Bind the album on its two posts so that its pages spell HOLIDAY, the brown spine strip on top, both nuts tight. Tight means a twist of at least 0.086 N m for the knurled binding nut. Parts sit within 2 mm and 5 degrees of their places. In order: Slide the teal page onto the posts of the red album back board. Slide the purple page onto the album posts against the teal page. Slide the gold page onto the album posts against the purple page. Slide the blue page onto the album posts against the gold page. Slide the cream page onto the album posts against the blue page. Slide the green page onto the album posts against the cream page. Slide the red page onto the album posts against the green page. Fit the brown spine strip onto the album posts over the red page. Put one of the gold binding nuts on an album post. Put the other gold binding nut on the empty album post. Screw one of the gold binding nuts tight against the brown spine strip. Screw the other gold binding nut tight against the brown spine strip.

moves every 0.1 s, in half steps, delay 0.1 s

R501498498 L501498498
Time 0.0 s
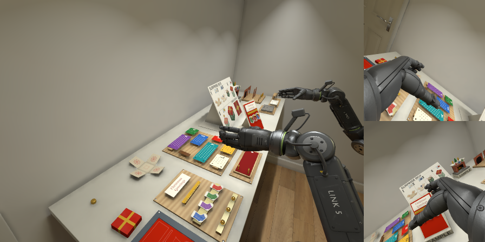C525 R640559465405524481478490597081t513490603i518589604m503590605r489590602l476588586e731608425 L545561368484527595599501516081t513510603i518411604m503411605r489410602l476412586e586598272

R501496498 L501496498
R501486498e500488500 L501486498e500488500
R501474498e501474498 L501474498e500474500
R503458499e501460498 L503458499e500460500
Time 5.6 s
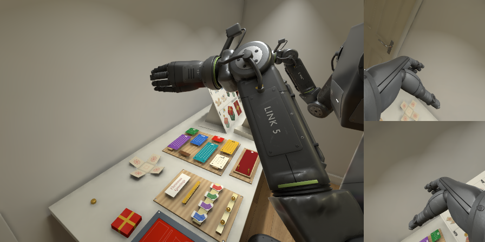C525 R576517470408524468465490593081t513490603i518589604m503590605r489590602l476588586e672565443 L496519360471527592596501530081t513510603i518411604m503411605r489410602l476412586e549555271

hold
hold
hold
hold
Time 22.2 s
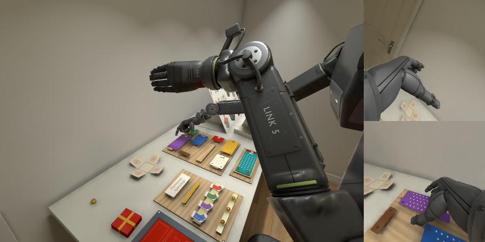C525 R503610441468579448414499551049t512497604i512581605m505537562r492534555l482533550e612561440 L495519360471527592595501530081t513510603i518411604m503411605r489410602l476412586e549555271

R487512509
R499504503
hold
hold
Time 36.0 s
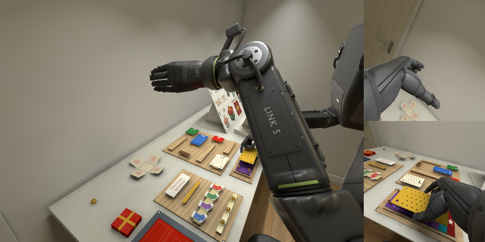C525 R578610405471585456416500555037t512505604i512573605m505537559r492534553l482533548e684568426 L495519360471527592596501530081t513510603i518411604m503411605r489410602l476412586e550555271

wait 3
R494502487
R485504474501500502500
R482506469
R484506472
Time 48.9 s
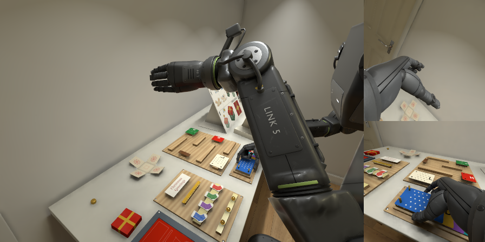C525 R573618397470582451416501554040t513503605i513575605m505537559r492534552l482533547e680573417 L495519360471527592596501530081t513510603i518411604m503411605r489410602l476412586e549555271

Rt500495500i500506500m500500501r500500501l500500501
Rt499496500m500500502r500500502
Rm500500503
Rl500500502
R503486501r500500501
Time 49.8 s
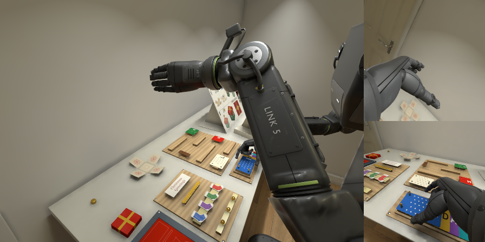C525 R572611397470582452416501554048t512498605i513581605m505537562r492534555l482533550e680573418 L496519360471527592596501530081t513510603i518411604m503411605r489410602l476412586e550555271

R420480517506500498500
R406496521508500497500
R402504522508500497500
R416512517e412514505
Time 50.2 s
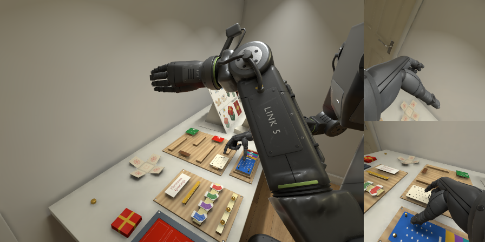C525 R557608400471584455416500554048t512498605i513581605m505537562r492534555l482533550e667578419 L495519360471527592596501530081t513510603i518411604m503411605r489410602l476412586e549555271

R438522515e436508504
R463524510503502501500e461504502
R484516505e481502500
Re493500500
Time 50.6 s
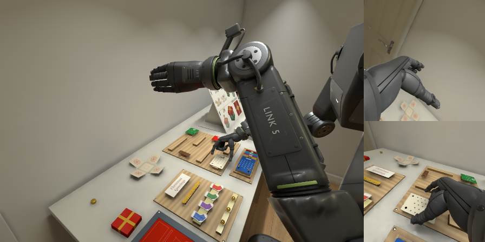C525 R546612403471585457416499554048t512498605i513581605m505537562r492534555l482533550e654580420 L495519360471527592596501530081t513510603i518411604m503411605r489410602l476412586e549555271

hold
hold
R501512502
R501526502
R503532501
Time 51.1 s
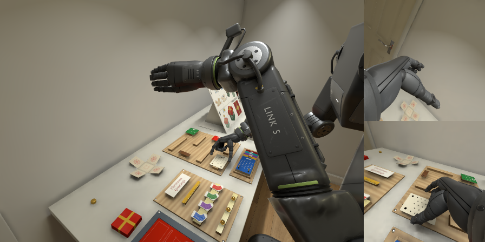C525 R545613403471586457416499555048t512498605i513581605m505537562r492534555l482533550e653580420 L495519360471527592596501530081t513510603i518411604m503411605r489410602l476412586e550555271

R503528501
R503518501
hold
hold
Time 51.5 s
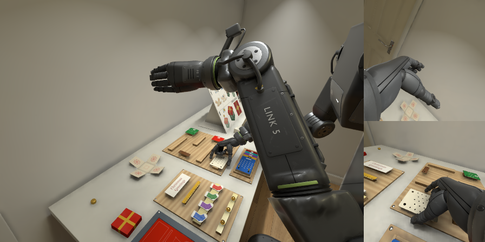C525 R545618403471586457416499555048t512498605i513581605m505537562r492534555l482533550e653580419 L495519360471527592596501530081t513510603i518411604m503411605r489410602l476412586e550555271

Rt500501500i500495501
Rt500503500i500493501
Ri500494500
Rt500503500
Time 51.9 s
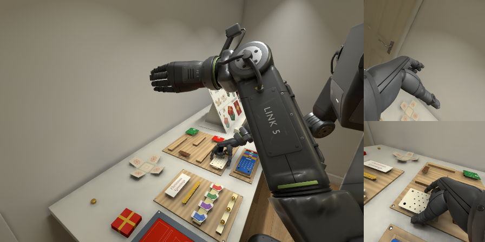C525 R545619403471586457416499555045t513499605i513577606m505537562r492534555l482533550e653580419 L495519360471527592596501530081t513510603i518411604m503411605r489410602l476412586e550555271

Rt500503500i500497500
Ri500495500
Rt500503500i500495500
Rt500500499i500501500
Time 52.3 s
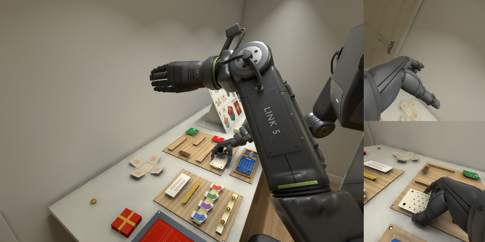C525 R545619403471586457416499555039t513503605i513571605m505537562r492534555l482533550e653580419 L495519360471527592596501530081t513510603i518411604m503411605r489410602l476412586e550555271

Rt500502500i500499500m500500499l500500499
Ri500498500m500500498r500500499
R502494499i500496500r499500498l500500498
R502476499t500502500m500500498
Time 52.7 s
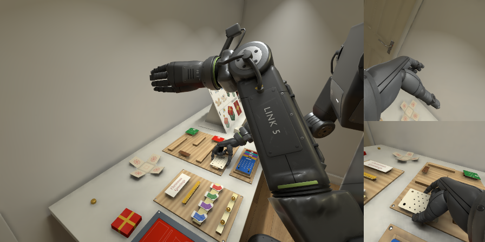C525 R545619403471586457416499555039t512503605i513571605m505537561r492534554l482533549e653580419 L495519360471527592596501530081t513510603i518411604m503411605r489410602l476412586e550555271

R507456500t500503500
R523448499r500500499
R546456496
R574472492
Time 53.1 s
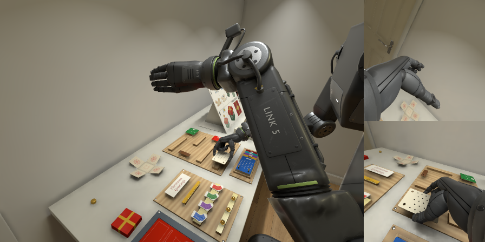C525 R548612403471586457416499555038t512503604i513571605m505537559r491534553l482533548e654580419 L495519360471527592596501530081t513510603i518411604m503411605r489410602l476412586e550555271

R594488491
R604498491498498501500
R602500491
R585502492
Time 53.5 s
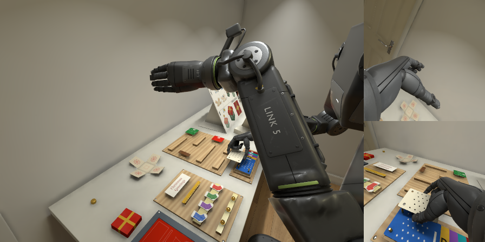C525 R564609401471585457416499554038t512503604i513571605m505537559r491534552l482533548e669577420 L496519360471527592596501529081t513510603i518411604m503411605r489410602l476412586e550555271

R565502493
R537502495
R518500498
hold
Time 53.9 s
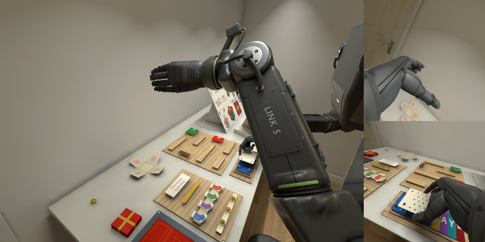C525 R575610400471585456416499554038t512503604i513571605m505537559r491534552l482533548e681572420 L496519360471527592596501530081t513510603i518411604m503411605r489410602l476412586e549555271

hold
hold
R491502487503500498500
R484506475505502497500
R480508470
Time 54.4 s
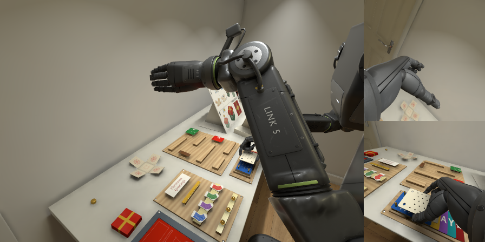C525 R574610400471586457416499554038t512503604i513571605m505537559r491534552l482533548e681572419 L496519360471527592596501530081t513510603i518411604m503411605r489410602l476412586e549555271

R484508472
R491508482
R497508492
R500508500
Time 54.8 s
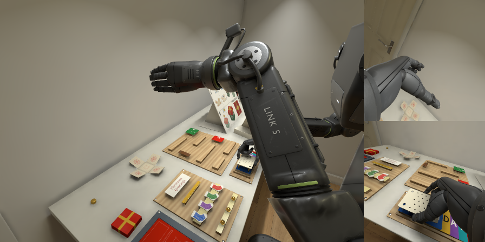C525 R571611395472587459416499555038t512503604i513571605m505537559r491534552l482533548e678575413 L495519360471527592596501530081t513510603i518411604m503411605r489410602l476412586e549555271

R501508502
R503506501
R504504502
R501502502
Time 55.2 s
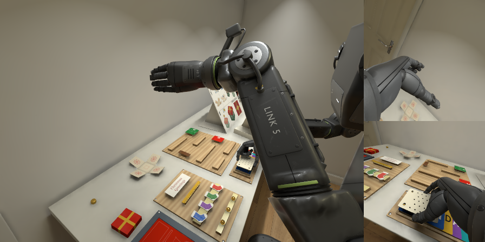C525 R571613395472587459416499555038t512503604i513571605m505537559r491534552l482533548e677575413 L495519360471527592596501530081t513510603i518411604m503411605r489410602l476412586e549555271

R498502501
R498502497
R501502494
R505502497
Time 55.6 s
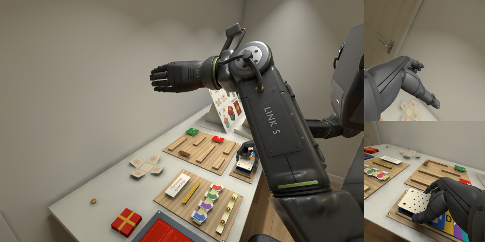C525 R570614395472587459416499555038t512503604i513571605m505537559r491534552l482533548e677575413 L495519360471527592596501530081t513510603i518411604m503411605r489410602l476412586e549555271

R509502499
R506502501
R502504503
R499510503e497500509
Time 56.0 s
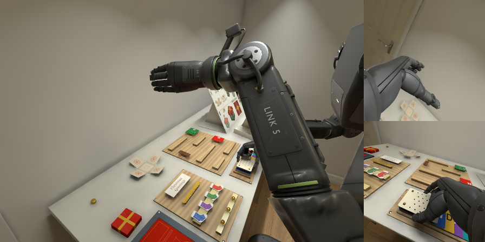C525 R571614394472587459416499555038t512503604i513571605m505537559r491534552l482533548e678575413 L495519360471527592596501530081t513510603i518411604m503411605r489410602l476412586e549555271

R501514502
R502512499
hold
hold
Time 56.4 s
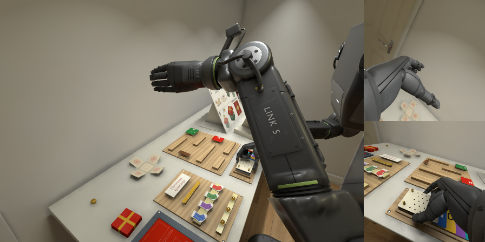C525 R571616395472587459416499555038t512503604i513571605m505537559r491534552l482533548e677575414 L495519360471527592596501530081t513510603i518411604m503411605r489410602l476412586e549555271

hold
Rt500501500i500498500
Rt500499500i500499500
Ri500501500
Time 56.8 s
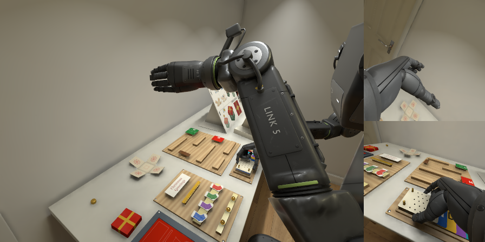C525 R571617395472587459416499555038t512503604i513571605m505537559r491534552l482533548e677575414 L495519360471527592596501530081t513510603i518411604m503411605r489410602l476412586e549555271

Rt500498500i500502500
Rt500498500i500503500
Rt500497500i500503500
Rt500496500i500508500m500500501r500500501l500500501
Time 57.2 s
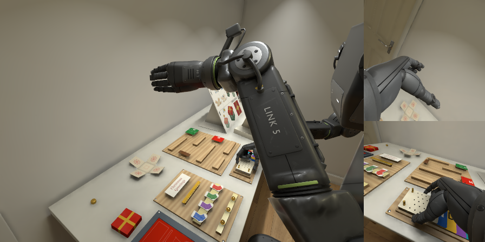C525 R571617395472587459416499555041t512501604i513573605m505537559r491534552l482533548e677575413 L495519360471527592596501530081t513510603i518411604m503411605r489410602l476412586e549555271

Rt500498500m500500502r500500502
Rm500500503
Rr500500502l501500501
R501484502
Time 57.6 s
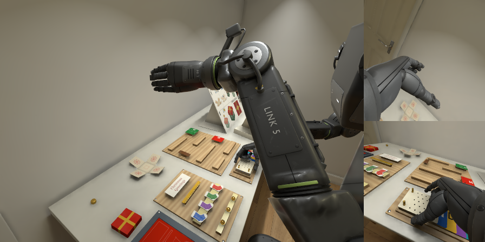C525 R571617395472587459416499555048t512498604i512580605m505537562r492534554l482533549e677575413 L495519360471527592596501530081t513510603i518411604m503411605r489410602l476412586e549555271

R501458502
R489446519503500501500l500500501
R470454546505500497500
R450472573507500496500
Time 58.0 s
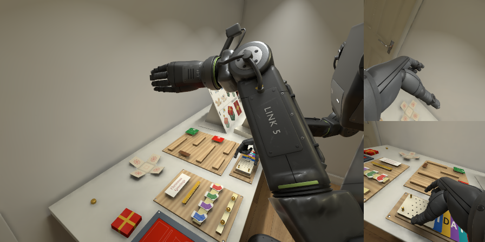C525 R569610397472587459416499555048t512498604i512581605m505537562r492534555l482533550e677575415 L496519360471527592596501530081t513510603i518411604m503411605r489410602l476412586e549555271

R438488591508500495500
R433496599508500495500
R433498602510500493500
R433498602510500493500
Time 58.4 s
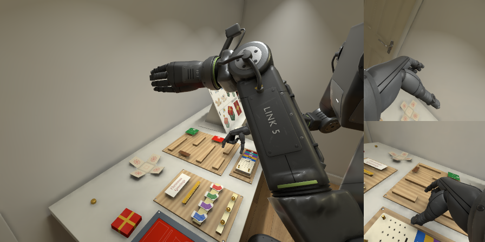C525 R558608413475590464416499555048t512498604i512581605m505537562r492534555l482533550e665576424 L495519360471527592596501530081t513510603i518411604m503411605r489410602l476412586e549555271

R434498601511500495500e427484560
R434498601509500496500
R433498602509500496500
R433498602510500493500
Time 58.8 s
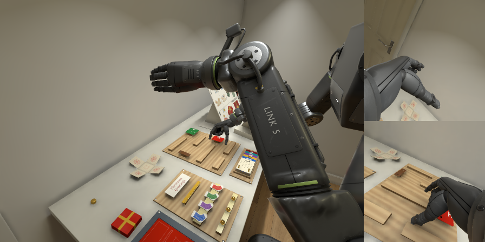C525 R546608432479593469416499554048t512498604i512581605m505537562r492534555l482533550e652574435 L495519360471527592596501530081t513510603i518411604m503411605r489410602l476412586e550555271

R432498600510500493500
R433498599511500495500
R433498599511502495500
R433500599511502495500
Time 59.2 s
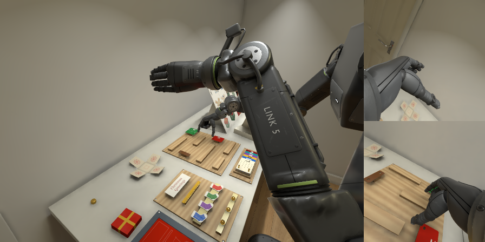C525 R533608450483595474416499554048t512498604i512581605m505537562r492534555l482533550e637569442 L495519360471527592596501530081t513510603i518411604m503411605r489410602l476412586e550555271

R433502599510500493500
R442510586508500497500
R456522567506500498500
R473526542
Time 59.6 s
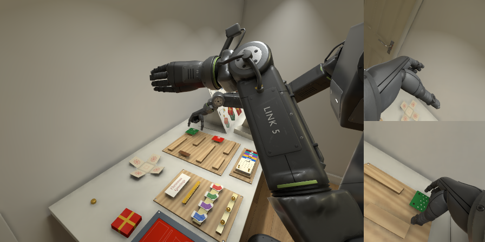C525 R521609468486597479416500554048t512498604i512581605m505537562r492534555l482533550e621561446 L495519360471527592596501530081t513510603i518411604m503411605r489410602l476412586e550555271

R489518519
hold
hold
hold
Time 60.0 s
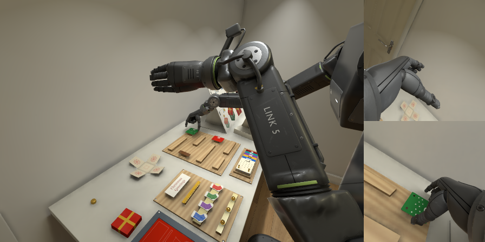C525 R518612472486597480416499554048t512498604i512581605m505537562r492534555l482533550e615558446 L495519360471527592596501530081t513510603i518411604m503411605r489410602l476412586e550555271

hold
R502512499
R503526501500502500500
R504532499
